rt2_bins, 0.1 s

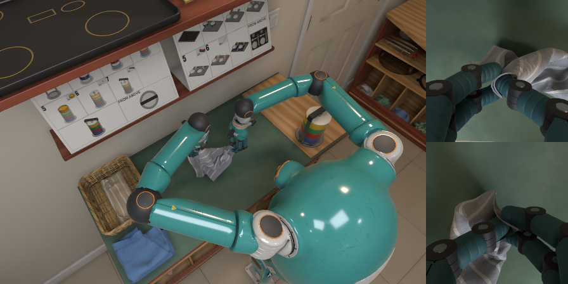R 425 39 159, 2 12 -99, -100 -6 -3, 0, tips 0 2 143, 12 11 143, -12 9 148. L 456 208 237, 23 0 -97, 4 -100 1, 0, tips 0 7 146, 12 -4 147, -12 -3 146. Base. Camera -76 447 1148, 48 -29 -83, -55 -83 -3

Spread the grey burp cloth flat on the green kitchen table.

0 128 127 136 131 128 115 255 128 128 128 128 128 128 128 128 128 128 129 128 127 130 131 255 128 128 128 128 128 128 128 128 128 128 128 128
